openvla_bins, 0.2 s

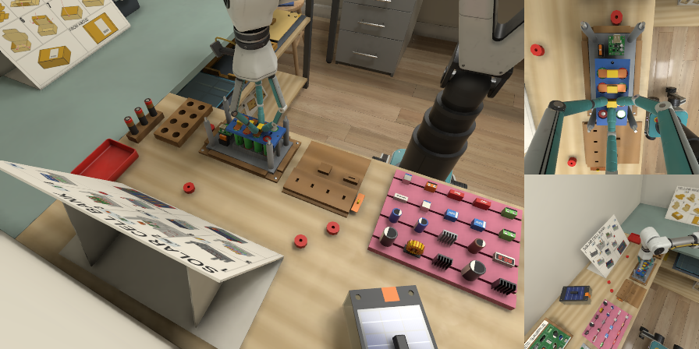R -2 -108 705, 7 60 80, 85 -45 27, 13, tips 0 -14 199, 13 8 199, -7 4 198. Base. Camera 1409, -7 -60 -79

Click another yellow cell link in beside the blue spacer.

129 129 129 128 128 128 0 128 128 128 128 128 128 128 128 128 128 128 128
